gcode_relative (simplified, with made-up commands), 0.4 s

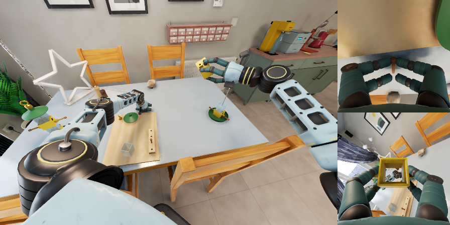R 600 175 423, 10 99 -14, 68 -17 -71, 51, tips 19 -34 131, 19 33 131, -19 33 131, -19 -34 131. L 572 587 3, 35 21 -91, -51 86 0, 7, tips 18 11 109, 19 -12 109, -19 -10 109, -19 11 109. Base. Head 34 45. Camera 122 47 632, 59 40 -70, 56 -83 0

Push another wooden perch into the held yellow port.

T1 G91 G1 X0.0 Y0.0 Z0.0 A0.0 B0.0 C0.0 S35.7
T2 G91 G1 X0.1 Y0.1 Z3.0 A0.0 B0.0 C0.0 S0.7
T2 M100 (thumb) 0.4 -1.8 -1.9
T2 M100 (index) 0.0 2.2 -2.8
T2 M100 (middle) 0.0 4.0 -2.9
T2 M100 (ring) 0.0 -3.8 -3.0
